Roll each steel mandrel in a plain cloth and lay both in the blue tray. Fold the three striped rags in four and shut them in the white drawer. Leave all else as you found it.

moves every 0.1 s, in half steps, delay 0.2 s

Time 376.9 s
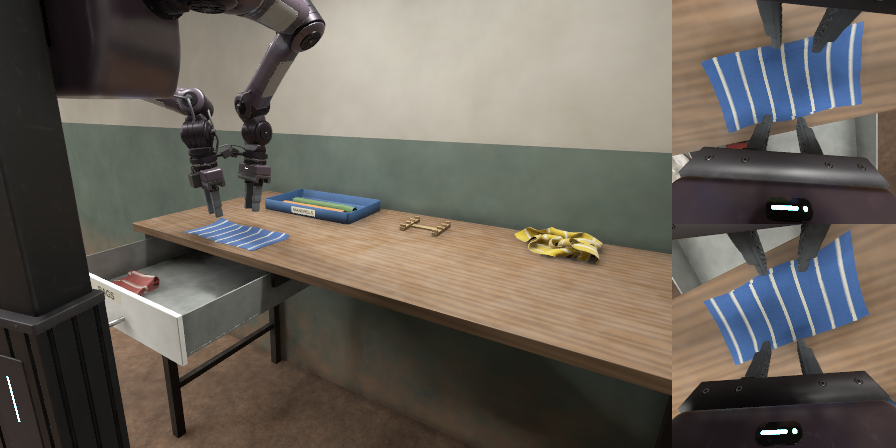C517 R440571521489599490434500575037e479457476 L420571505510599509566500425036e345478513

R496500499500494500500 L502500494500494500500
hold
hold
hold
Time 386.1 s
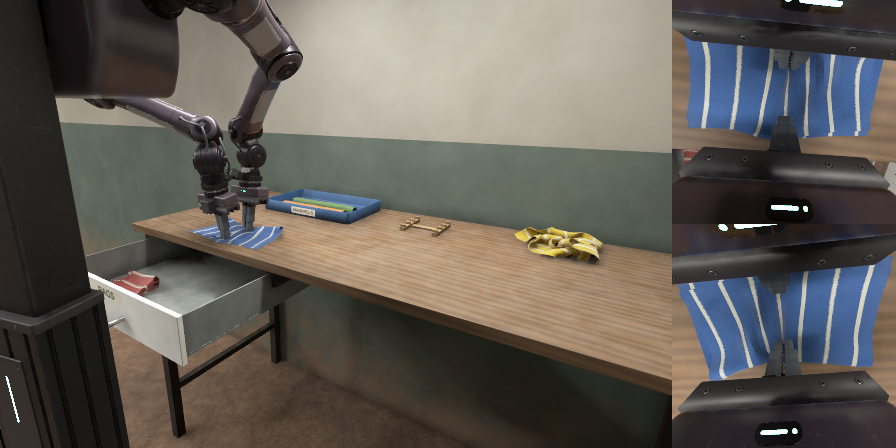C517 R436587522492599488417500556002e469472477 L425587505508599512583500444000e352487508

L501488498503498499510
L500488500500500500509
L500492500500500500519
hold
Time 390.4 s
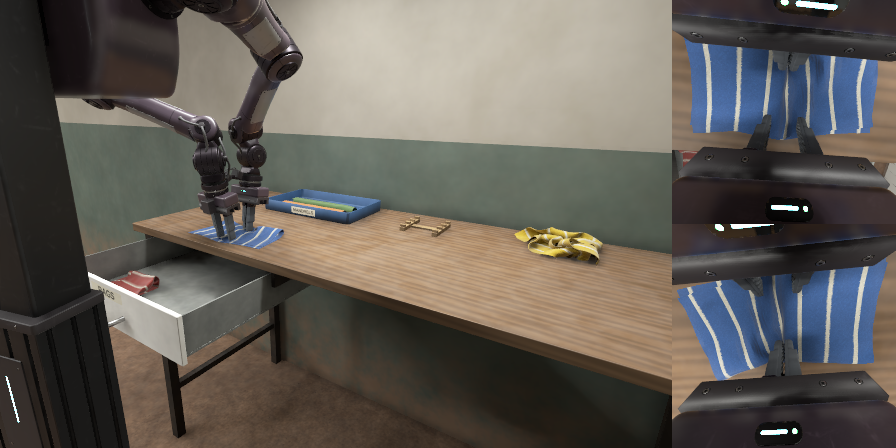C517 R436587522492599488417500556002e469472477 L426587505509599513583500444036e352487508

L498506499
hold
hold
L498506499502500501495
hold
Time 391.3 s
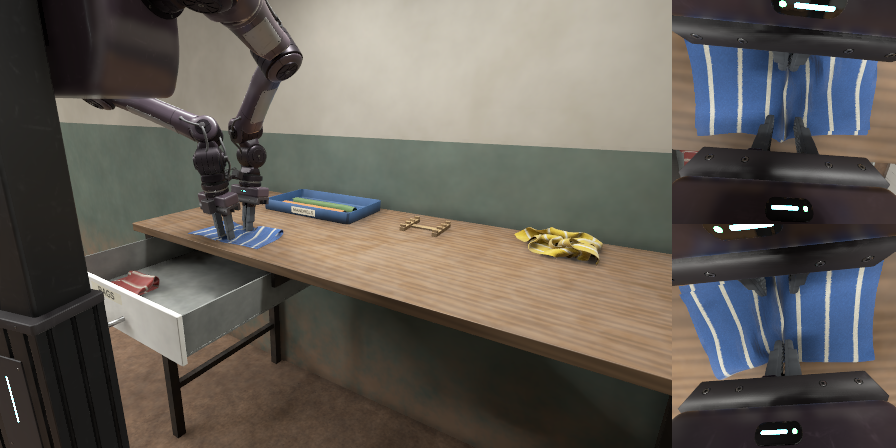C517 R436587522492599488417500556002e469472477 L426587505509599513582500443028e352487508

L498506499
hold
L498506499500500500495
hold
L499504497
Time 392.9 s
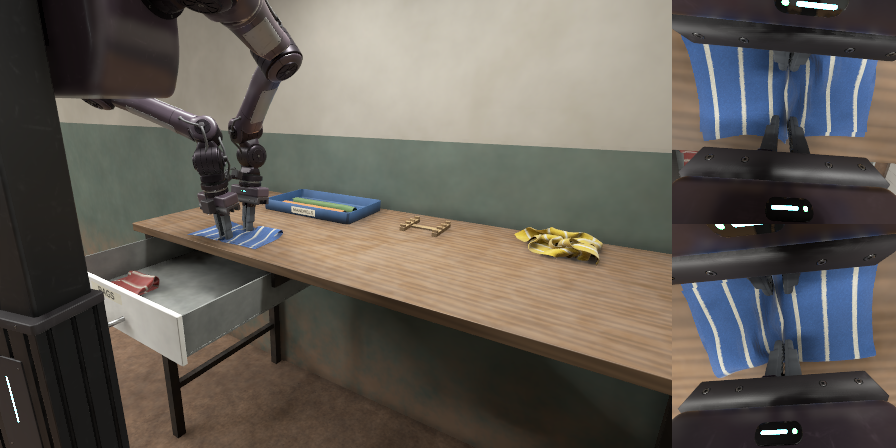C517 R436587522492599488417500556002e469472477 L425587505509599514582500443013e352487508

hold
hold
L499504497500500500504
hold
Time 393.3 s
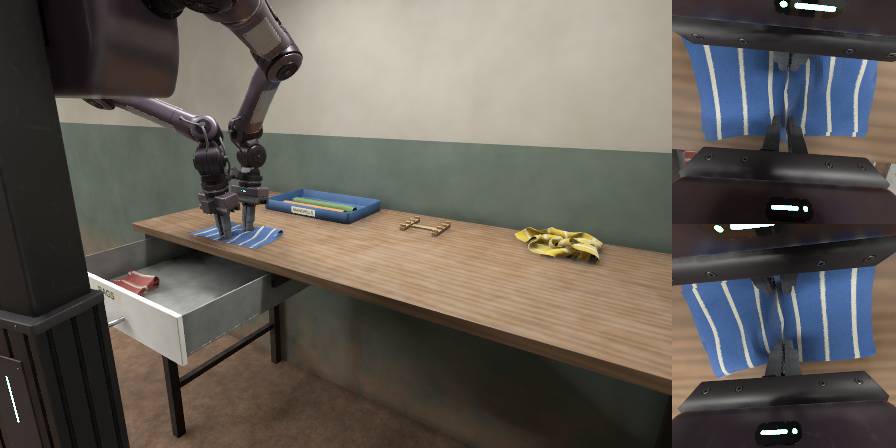C517 R436587522492599488417500556002e469472477 L425587505508599513582501443010e352487508

L499506497
hold
L499506497500500500490
hold
hold
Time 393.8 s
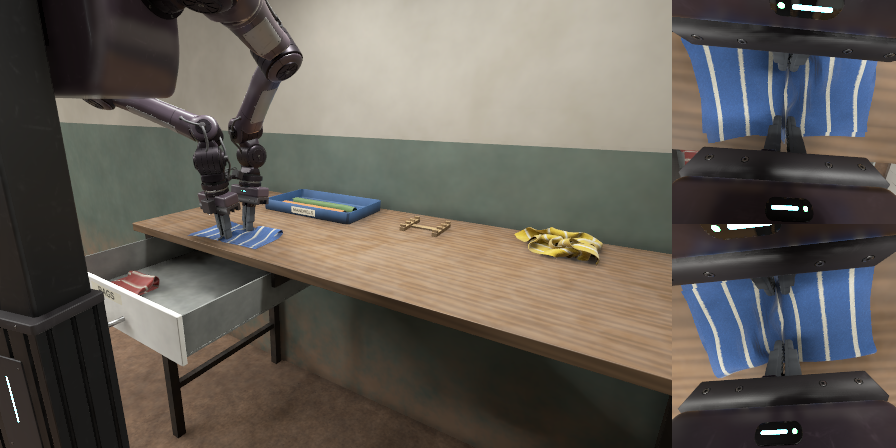C517 R436587522492599488417500556002e469472477 L426586505509599514582501443004e352487508

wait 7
R503502497 L497502497
R504500495 L496500499
R503494497 L496496499
R503486497 L497488497497498501500
R503478497500502500500 L497480497
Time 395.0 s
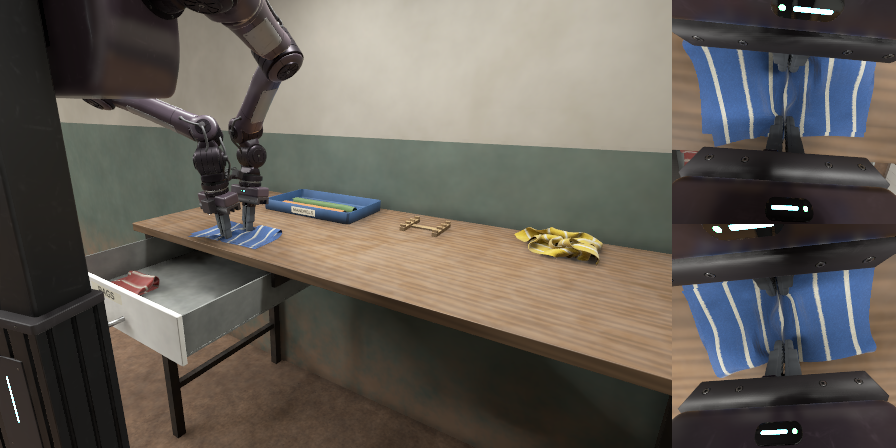C517 R437587521492599487417500556002e469471477 L426586505509599513582500443004e352487508

R503472497 L497474497500500500500
R502466494500502500500 L497468497500502500500
R502460494500502500500 L497462497500504500500
R501456496500504500500 L497458497
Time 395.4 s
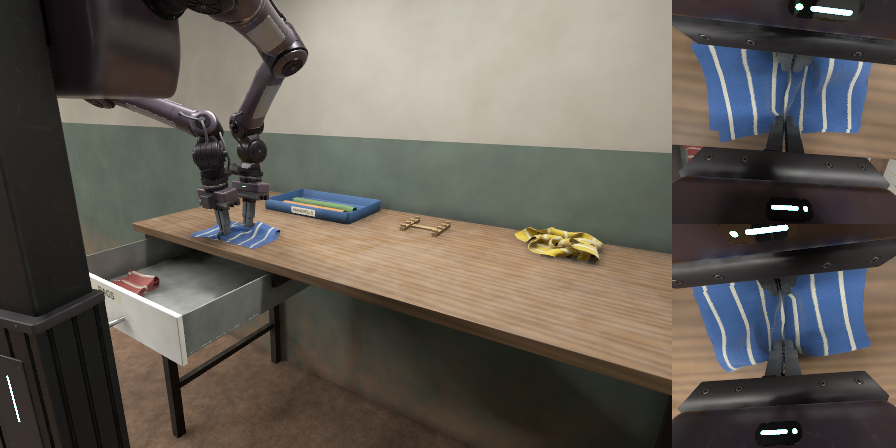C517 R437582521491599487418500557002e473467477 L425582505509599513582500443004e350486509

R501454496 L497456497500502500500
R501452496500504500500 L497454497499504502500
R501452496 L497454497e502474512
R500454496500504500500 L498454495500504500500
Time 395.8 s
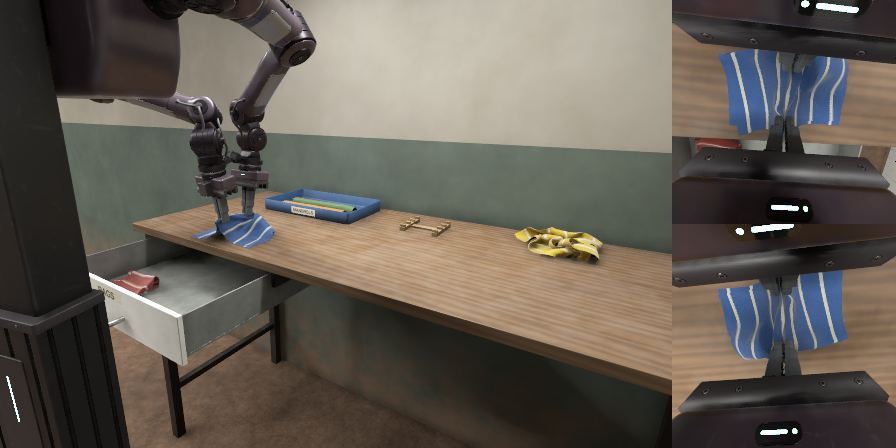C517 R437574521491599487419500558002e477463477 L425574505509599513581500442004e349483510

R502454494501504498500 L498454495500504500500
R501454492501508498500 L495458496499506502500e499468513
R500458489500512500500 L491460496499510502500e500456515
R497464486500518500500 L487466495500518500500e490452515
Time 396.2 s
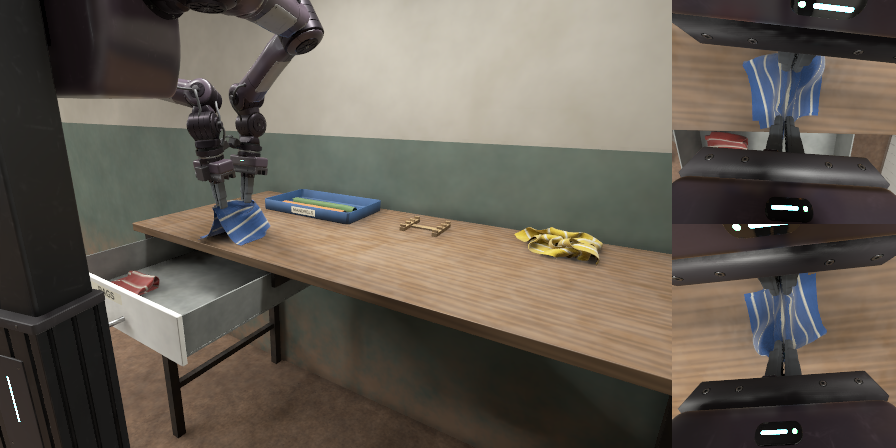C517 R437563520490599488421500561002e482456476 L424563505510599512579500439004e348476513

R497470481500524500500 L484472492498526499500e484452513
R494474478500528500500 L481474493498530499500e477464508
R494476476500530500500 L480476492500530500500
R491480475500532500500 L478480491500530500500
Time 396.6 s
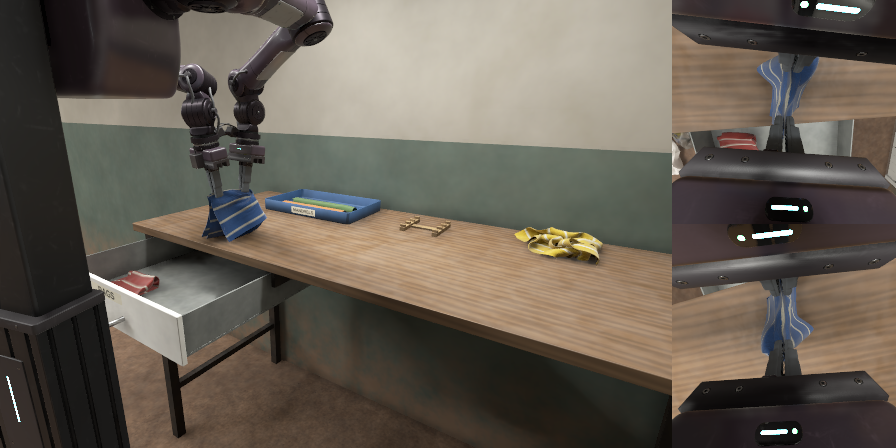C517 R436556517489599489431500573002e488453473 L421556504511599510568500427004e345466516

R489484474500532500500 L478482491500532500500
R486490471500530500500 L478488489500532500500
R482494469500530500500 L477496487500530500500
R478500468500530500500e509504493 L477500487500528500500
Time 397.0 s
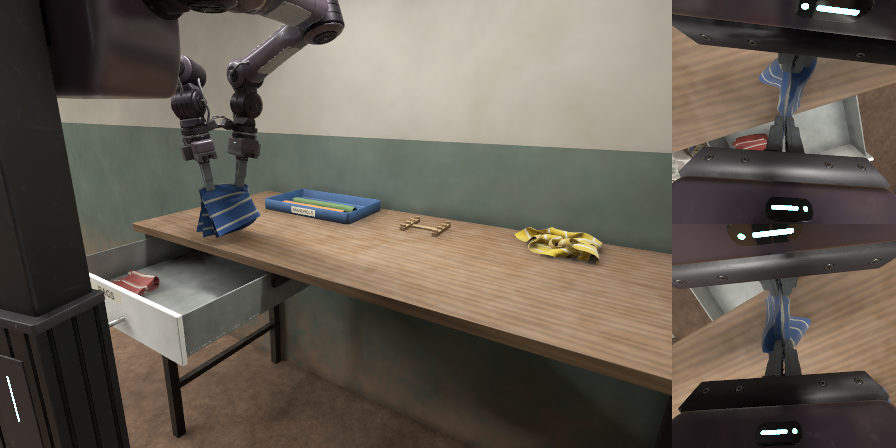C517 R434552512486599492451500587002e494454470 L417551502514599507549500413004e338463516

R476502467500530500500e506506496 L477500487500528500500
R476502467500528500500e507516494 L477500487500530500500
R477502465500528500500e507518494 L477502487500530500500
R477500465500530500500 L477502487500530500500
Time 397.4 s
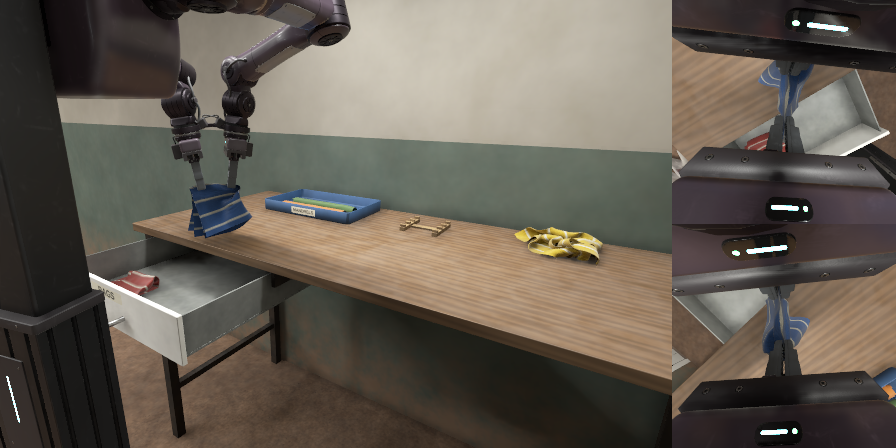C517 R429552505485599496472500596002e496456468 L412552500515599504529499404004e333462515

R477502465500530500500 L478502485500530500500
R476502467500530500500 L478500485500530500500
R476502467500530500500 L478502485500528500500e482488497
R477502465500528500500 L477502487500528500500e483492495
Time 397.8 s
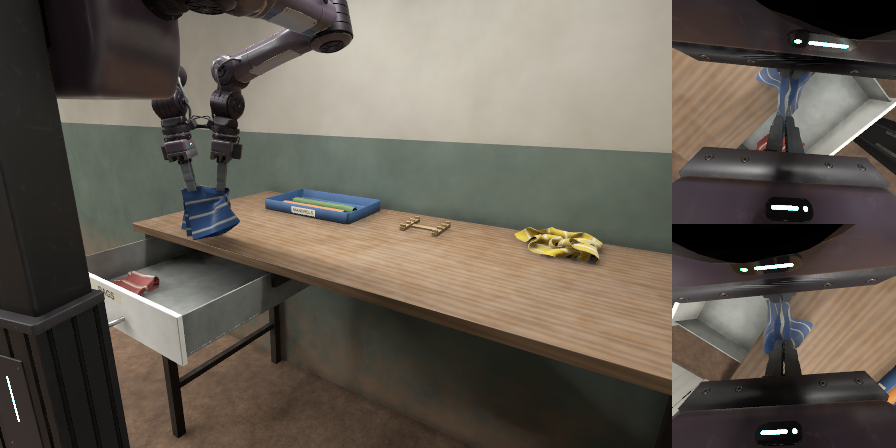C517 R424552498484599499494500600002e497460467 L407552497516599500506500400004e327462514

R477502465500528500500 L477500487500530500500e480504492
R476502467500530500500 L475500486500530500500
R478500468500530500500 L475502486500530500500
R479500466500530500500 L476502484500530500500
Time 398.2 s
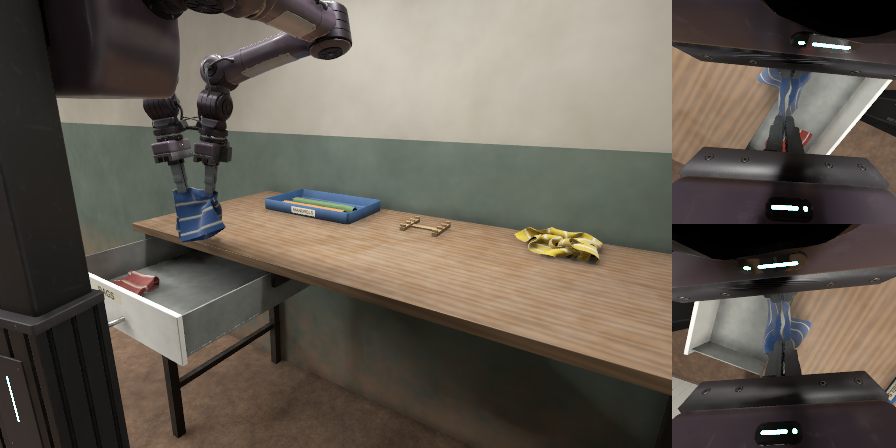C517 R419553491485599503516500599002e496463467 L402552495515599497484500401004e322461513

R478502468500530500500 L478502485500528500500
R478502468500528500500 L479500487500526500500
R481502471500524500500 L481500488500526500500
R487500478500518500500 L487500490500520500500
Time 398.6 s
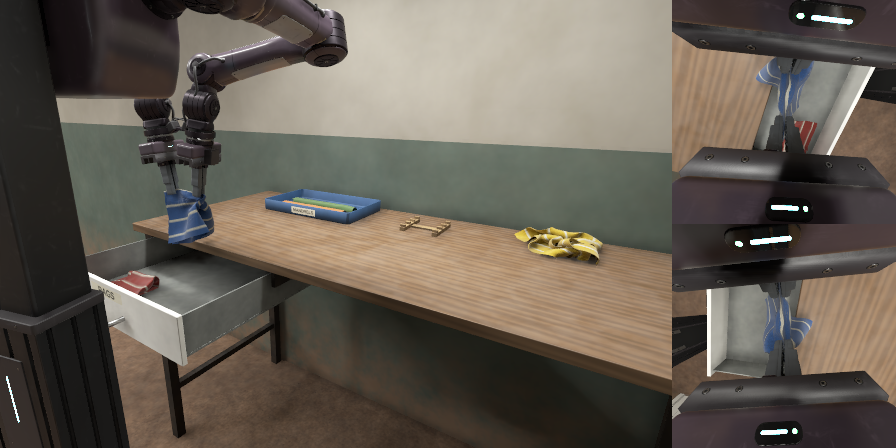C517 R414553484486599506539500592002e493467468 L396553492515599493462499407004e318460511

R493500484500512500500 L491500494499512502500
R499500491 L495500496
R502500494
R504500495498500499500 L500498500502500501500
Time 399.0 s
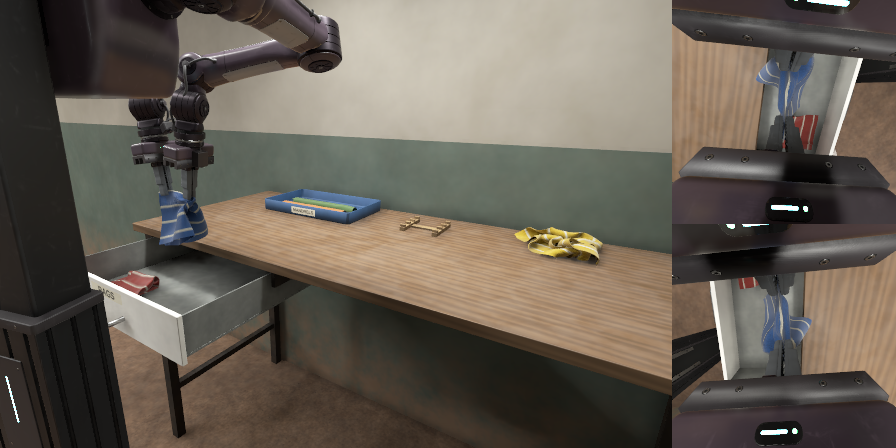C517 R411553481486599508549500587002e492468468 L394553490514599491451499413004e317460511

L500498500
hold
hold
hold
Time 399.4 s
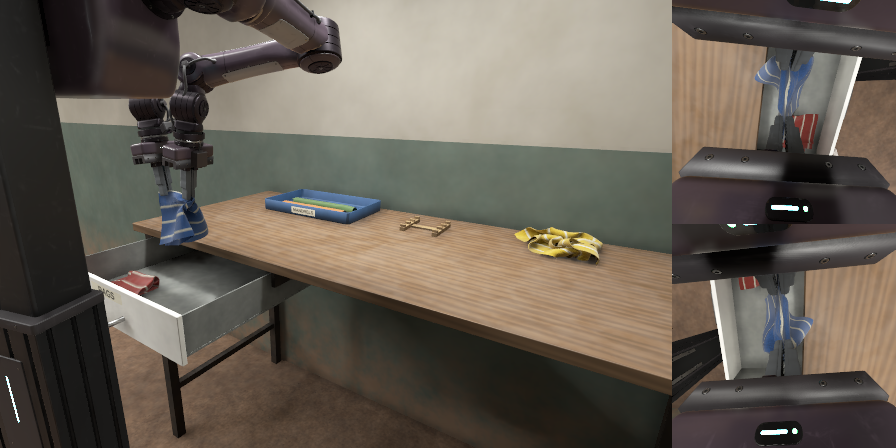C517 R411553481486599508550500587002e492468468 L394553490513599491450499413004e317460511

hold
hold
hold
hold
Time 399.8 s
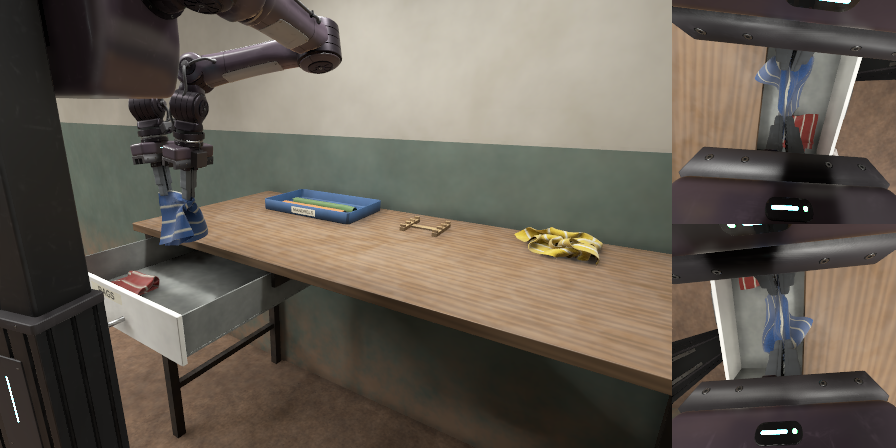C517 R411553481486599508550500587002e492468468 L394553490513599491450499413004e317460511

hold
R502508494 L499506497
R501516492501502498500 L498516495502502501500
R500528489501504498500 L496528494503504499500
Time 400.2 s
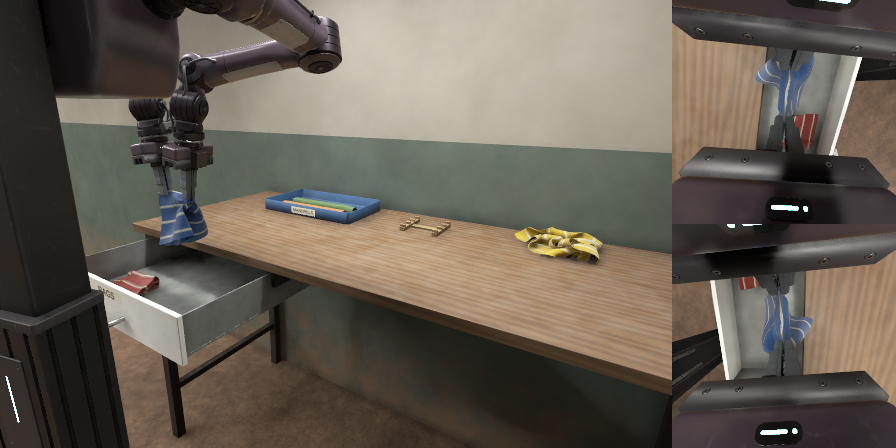C517 R411554480486599508550500587002e492469468 L394554490513599491450499413004e317460511

R496540488501504496500 L494538493504504500500
R495548485501504496500e484522502 L493546491504504500500
R495550485503506497500e485522500 L491550490505506498500
R499550487506504496500 L494550493506504496500
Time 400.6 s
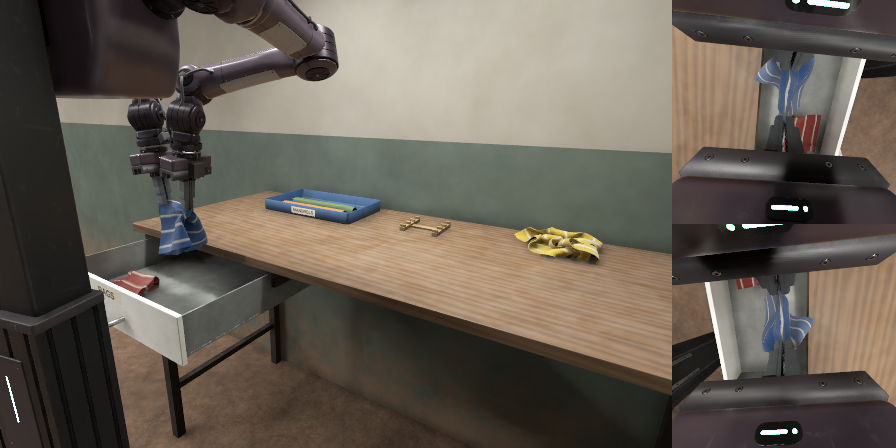C517 R410562478488599509553498585002e489473469 L393562489514599493447501415004e317465510

R501548492507504494500 L499546497509502495500
R505544498512502492500 L503544503514502493500
R509540504515500489500 L505542509517502490500e493518491
R513538510518500488500 L506538511519500490500
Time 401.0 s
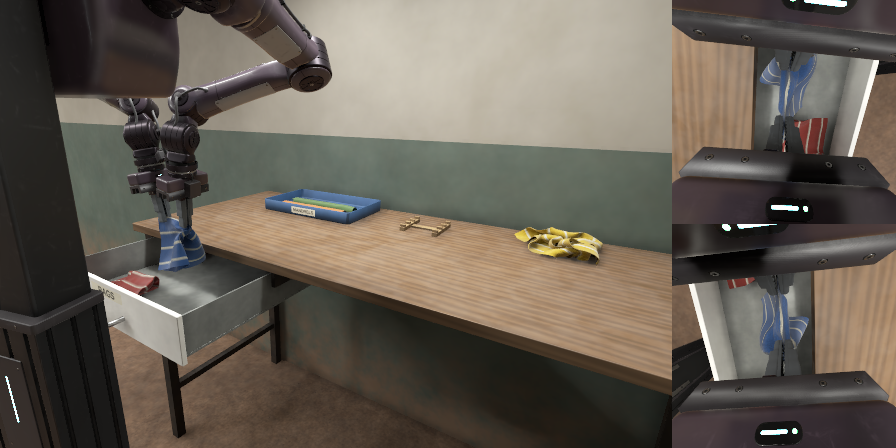C517 R409573477492598516555491583002e485479468 L393572488518598498445509417004e316470508

R513536511518500488500 L507534514520498488500
R516532513518500488500 L509530514520500488500
R516528515516500487500 L510528517517500490500
R516526515515500489500 L512524518517498490500
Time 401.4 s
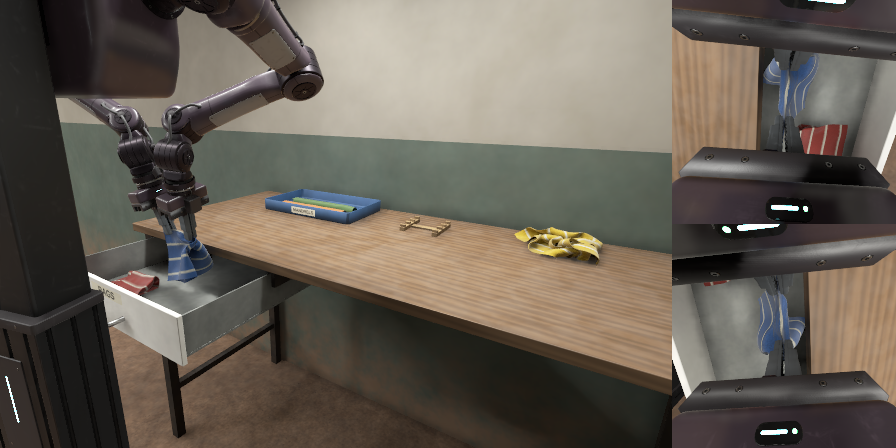C517 R411580480500596529554476581002e480483469 L394580491526596511446524420004e314474506

R516524513513500490500e481506505 L510522517514498491500
R510520506510498491500 L505520509511500494500
R505518498507498494500 L500516500509500495500e495516490
R498516488503500497500 L493514491e489516485
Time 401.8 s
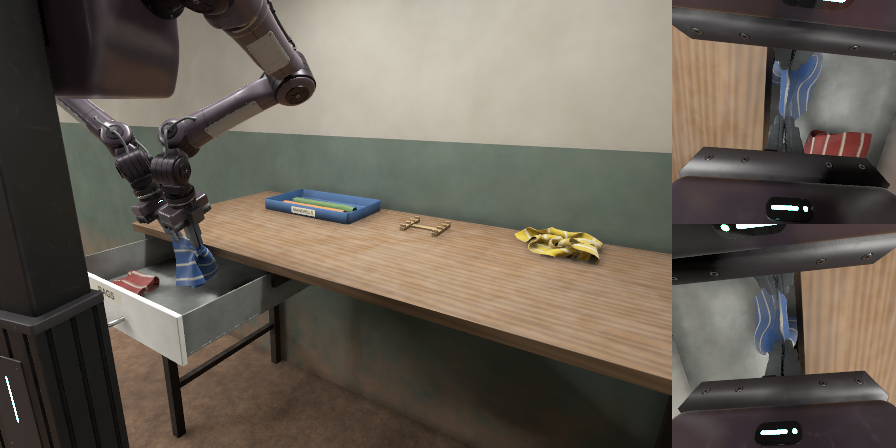C517 R413585483507592538552465578002e476485469 L397585494533592520448535422004e313477504

R493516480 L487514484e489516485
R492516477501500498500 L484514481502498501500
R492514477 L485514479
R490512477 L485512479e488512487
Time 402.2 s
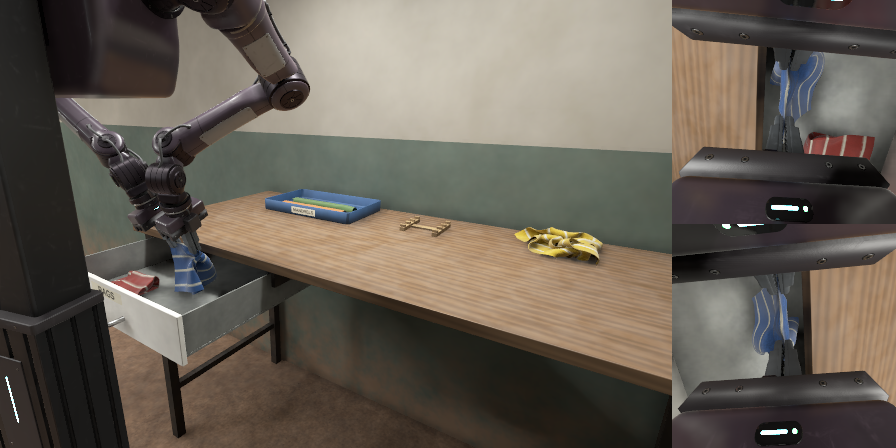C517 R411589480507592539552463577002e473488469 L395589491534592522448537423004e311480501

R491514475 L487512480e482516480
R491512475 L485510479e485512483
R492510477 L484510481
R496508483 L489508485
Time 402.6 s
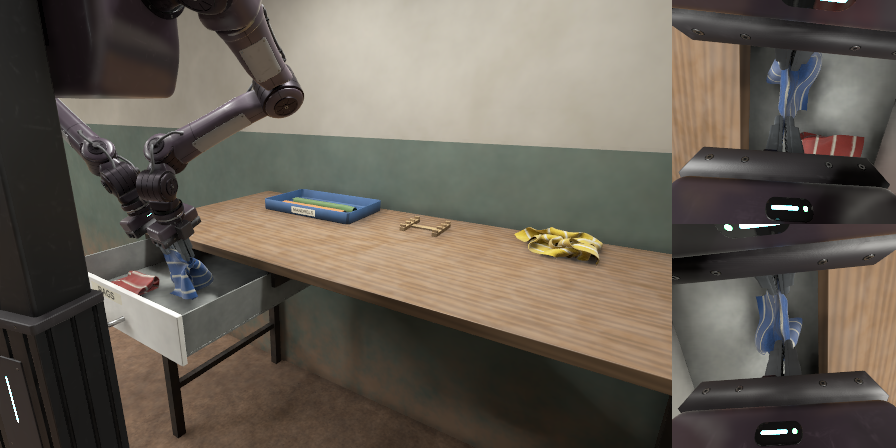C517 R408591476508592539552463577002e470492467 L392591487534592522448537423004e308483498

R500506489 L493504491
L497502497
hold
R503502497
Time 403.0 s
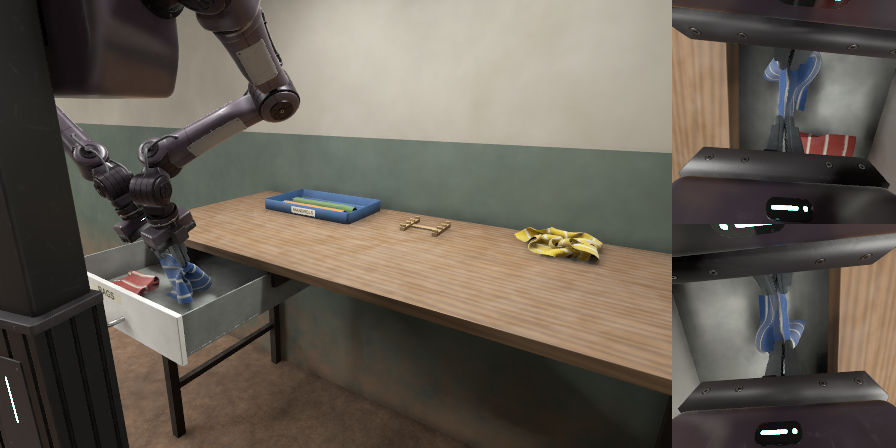C517 R407593474507592539552463577002e468493466 L390593485534592522448537423004e308484497

hold
hold
hold
hold
R505502498497500501500 L500500500499500502500
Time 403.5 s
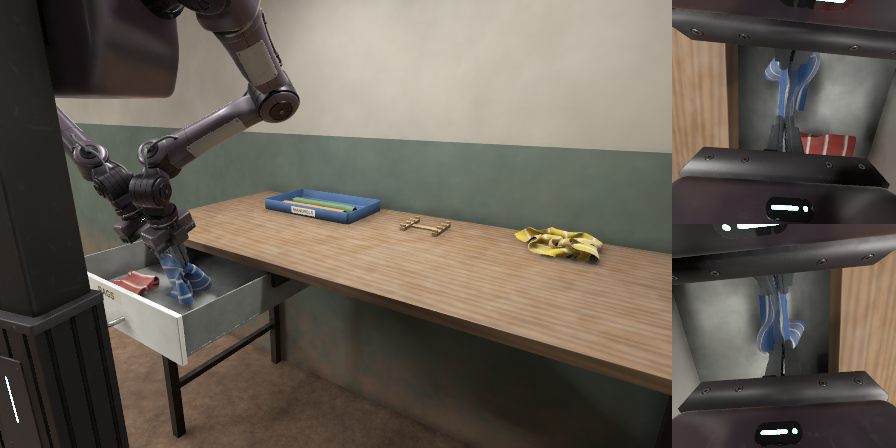C517 R407593474508592539552463577002e468493466 L390593485534592522448537423004e308484497

R505504498492500503500 L499504502494500504500
R506510500487500506500 L501508503488498508500
R507514503483500510500 L502512505484498513500
R507514503480498512500 L502512505482498514500
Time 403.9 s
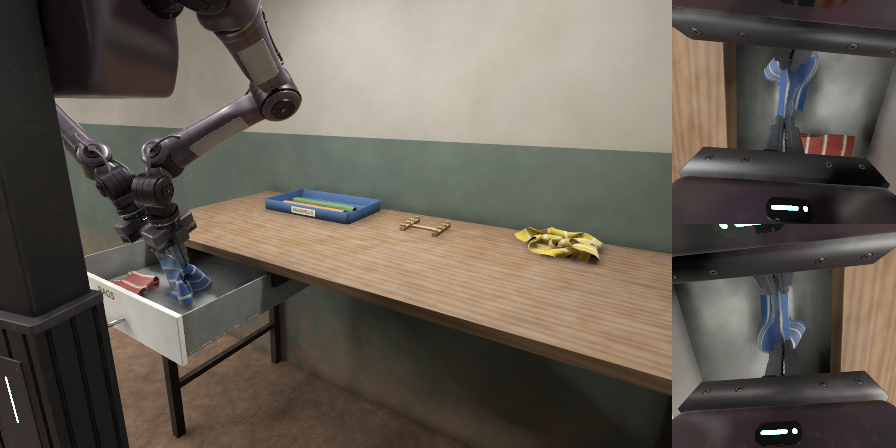C517 R407594474505594535553468579002e470492467 L390594485531593517447532421004e309484498

R506516500480498512500e524482505 L502514505482498514500
R504516500483500510500e518488503 L499516502484498513500
R503518497486500509500e516494498 L497516501487498512500
R503518497488500508500 L498516499487498510500
